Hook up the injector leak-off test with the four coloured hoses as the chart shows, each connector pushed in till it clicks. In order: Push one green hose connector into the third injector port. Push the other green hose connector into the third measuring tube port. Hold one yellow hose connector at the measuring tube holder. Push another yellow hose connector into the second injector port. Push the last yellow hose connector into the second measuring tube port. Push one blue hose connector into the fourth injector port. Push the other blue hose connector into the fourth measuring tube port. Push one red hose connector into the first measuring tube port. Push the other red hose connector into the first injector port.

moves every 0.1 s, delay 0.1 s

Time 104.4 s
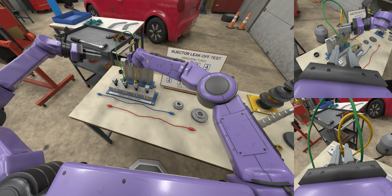C553 R475588407464539585592500539014e552558300 L436577382584541535539500408026e379565280

hold
hold
hold
hold
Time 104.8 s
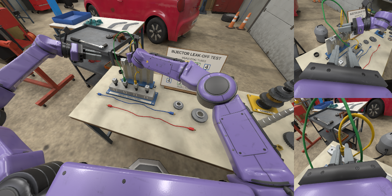C553 R475588407465539585592500538014e552558300 L436577382584541535539500408026e379565280

hold
R497501500
R495503499501500501500
R495506499
R497507500
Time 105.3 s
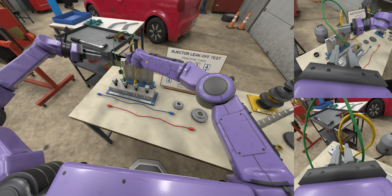C553 R474589407464538585592501538014e551558300 L436577382584541535539500408026e379565280

R499509500
R500509500
R500508500
R499507500500500500500
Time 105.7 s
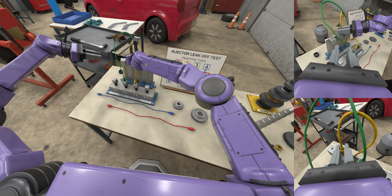C553 R473591408464537586592501538014e550560300 L436577382584541535539500408026e379565281

hold
hold
hold
hold
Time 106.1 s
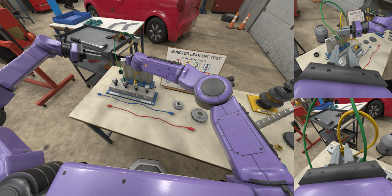C553 R473591407465537586593500538014e550560300 L436577382584541535539500408026e379565281

R499507500 L500500500
R499511500
R499516500
R499519500
hold
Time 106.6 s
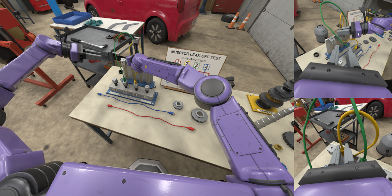C552 R473593408465536587593500538014e550561301 L436576382584541535539501408026e379565281

R499514500
hold
hold
R499510500
R499506500
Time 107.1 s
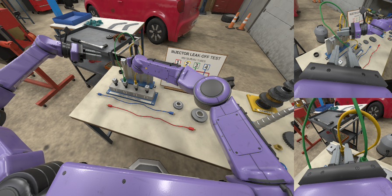C552 R473593408464535587593500538014e551561301 L436576382584541535539501408026e379565281

R499502500
R499500500
R499499500
hold
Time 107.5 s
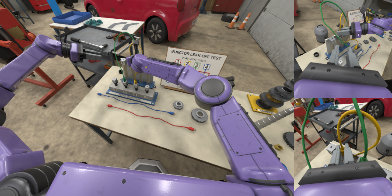C553 R473593407465537586593500538014e551560300 L436577382584541535539500408026e379565280

hold
hold
R500499500500500500512
hold
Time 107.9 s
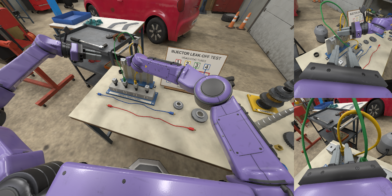C553 R473593407465537586593500538014e551560300 L436577382584541535539500408026e379565280

hold
R500500500
hold
hold
R506494485499500499500 L496507498501500506500
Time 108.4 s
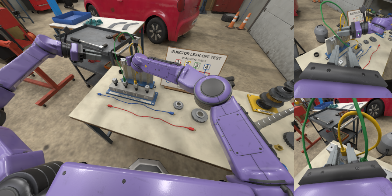C553 R473593407465537586593500538026e550560300 L436577382584541535539500408026e379565280

R513487470498499497500 L491513496502501512500
R520480455496499493500 L487519493503501519500
R523477447494499489500 L486521491504502522500
R523477445491498485500 L485522491504502523500
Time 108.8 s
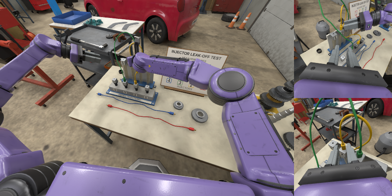C553 R478588396466542584592496539026e561549298 L433582381576554536537510407026e378564279

R522478445488497481500 L484523492503502523500
R522478447487496480500 L484523493503503522500
R522479447486496479500 L485524493502503522500
R523479447486495480500 L486524493502504522500
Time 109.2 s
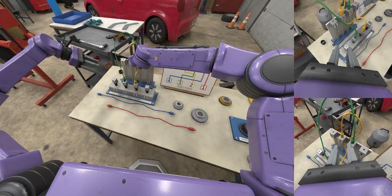C553 R485580379474558577588482543026e569534290 L428589378562570536530521407026e377563277

R524481446485495480500 L486524493501504523500
R527489447485494481500 L486524493501505522500
R532499450484494481500 L487524494500505522500
R536513456484493481500 L488524494500505522500
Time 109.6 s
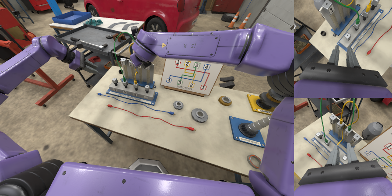C553 R494576362484574566580471552026e574525283 L423597376545582534519529406026e377562277

R539524463484492482500 L489525495499505522500
R540534470483492483500 L489525495499506522500
R540538474483492483500 L490526495498506522500
R540541476483492484500 L490526495497506522500
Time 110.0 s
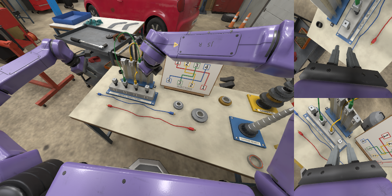C553 R506584351494586551569467564026e580524280 L419606374525592531505531405026e378561278

R539542476482491484500 L491526495497506521500
R540542477482491485500 L491526496496506521500
R539542477482490486500 L492526496496507521500
R538543478482490487500 L493527496495507521500
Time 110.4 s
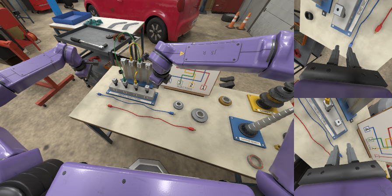C553 R519598343505594533556470577026e584526280 L416614373505596526491527404026e381559281

R536545478481490487500 L494527496494507521500
R534546480481490488500e500510509 L495527497494507521500
R532548481481491488500 L495527498493507520500
R530550483481491489500 L495528498493506520500
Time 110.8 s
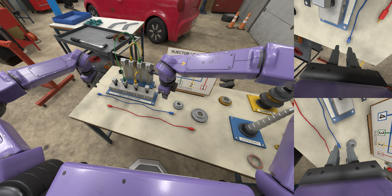C553 R529611337515598516545479587026e586529282 L415622372486597521480518404026e384557285

R527552484481490490500 L496528498492506519500
R523554486481491492500 L496528498493506518500
R519551488483492493500 L497525498494505515500
R513537492489495496500 L498518498496503510500
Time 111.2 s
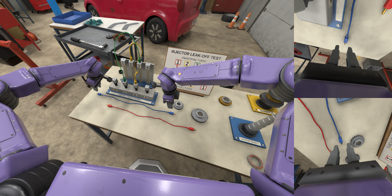C553 R539631332526597495533496594026e583537289 L413633371465593514470503405026e392555294

L499509499
hold
hold
hold
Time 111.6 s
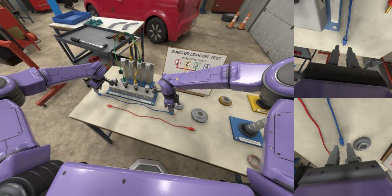C553 R540635331527596492530500595026e582540291 L413635371461591513469500405026e394556296

hold
R499507500 L500507499500499500500
R498514498 L500514497500498500500
R498521498500501499500 L500522497
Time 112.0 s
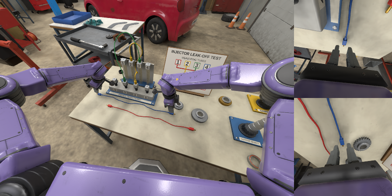C553 R540637331527596492530500595026e582541292 L413637371461591513470500405026e394556296

R499524499 L500525498500498500500
R500521500500501500500 L500523499
R500517500 L501518499
R500510499 L501510499
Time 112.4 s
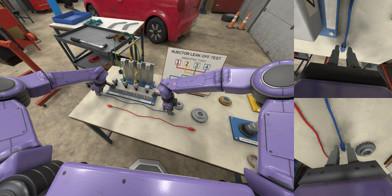C553 R540644330528596491531500595026e581545294 L413644370461591512471500404026e395559297

hold
hold
R500500500500500500474 L500500500500500500474
hold
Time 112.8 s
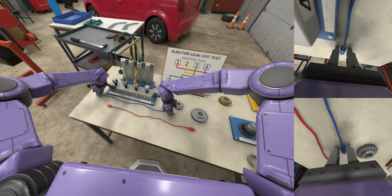C553 R540645330527596491531500595024e581545294 L413645370461591512471500404026e395560298

hold
hold
L500500500
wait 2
R498484502505502502500 L502490500503498495500
R495467504510504505500 L504479500506496490500
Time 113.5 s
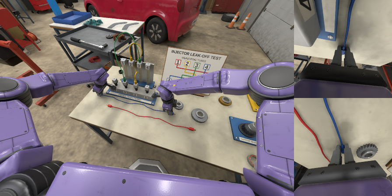C553 R540645330527596492532499595014e581545294 L413645370462592512472501404014e395560297

R493453506515506508500 L505470499510494485500
R492448505518507509500 L505466498511493483500
R493448506519508510500 L505467498511492481500
R492449508519509511500e524475470 L505467500510491480500
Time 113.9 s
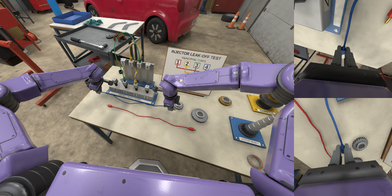C553 R537629333518598509539485591014e589536286 L415635370477595521480516403014e386559289

R492450510518509512500 L505468500510491479500
R491450511518509513500 L505468500509491479500
R490450512517508514500 L505467500509491479500
R490451514517508514500 L506467500508492479500
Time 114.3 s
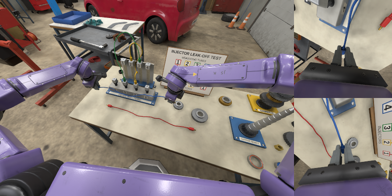C553 R535612336506596527551474582014e597530277 L416624370497595530496530405014e379561280

R490452517517508514500 L506468500507492479500
R489453520517508515500 L507469501506492478500
R487456523516507516500 L507468501505492477500
R486457527516507516500 L507468502505492477500
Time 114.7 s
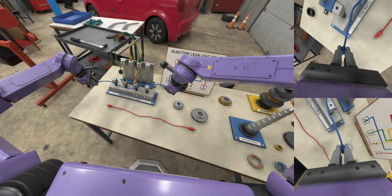C553 R531597342494589545563469571014e602529271 L419614370517591538513536407014e375564273

R485462531515507517500 L508468502504493477500
R484465534515507517500 L509469503504493477500
R483470537515506518500 L511470504503494477500
R483474540515505518500 L514472506502494477500
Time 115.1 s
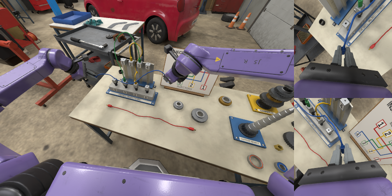C553 R526585353482578560574471560014e603530271 L421603371536582544529534411014e373566268

R482479542515505519500 L518479509502494476500
R481485543514504519500 L523487512501494476500
R479491544514504520500 L524497514500495476500
R478497545514503520500 L525504515500496476500
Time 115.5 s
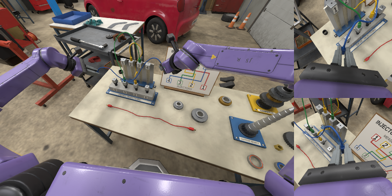C553 R520579367471562572583478552014e602534276 L428598374554570547543525413014e373567269

R478503545513503520500 L524510515499496476500
R478509544513502520500 L524514515499497476500
R477515546513502520500 L523518515499497476500
R476519547512501520500 L523522516498498477500
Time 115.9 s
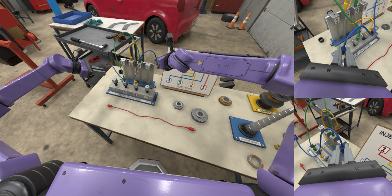C553 R512581381461544581588490547014e599544285 L436602379569554549551511415014e374569272

R475522548510500516500 L524524516498498482500
R477522544507500512500 L522523515499499487500
R484516531 L516516510500499493500
R491509516
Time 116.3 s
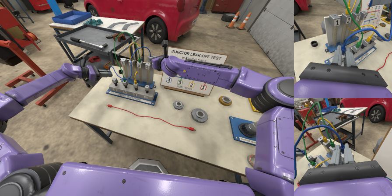C553 R505587396456530584589500546014e592558294 L443609384577542549554500416014e377571277

L503502500
hold
L501500499
hold
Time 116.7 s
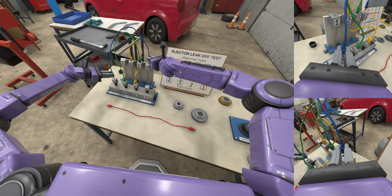C553 R504588397456529585589500546014e591560296 L444610384577541549554500416014e377572278

hold
hold
hold
hold
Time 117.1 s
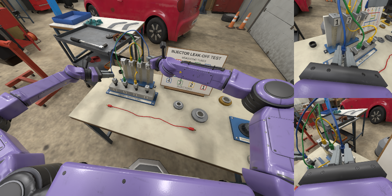C553 R504588397456529585589500546014e591560296 L444610384577541549554500416014e377572278

hold
hold
hold
hold
